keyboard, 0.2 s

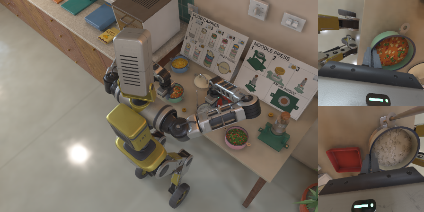R 145 1270 800, -2 100 -2, -72 -2 -69, 4. L -124 1295 902, 0 100 0, 69 0 72, 4. Base. Camera 1341, -12 83 54, 99 14 0

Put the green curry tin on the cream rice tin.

R> a1 f15 x4 L> x4
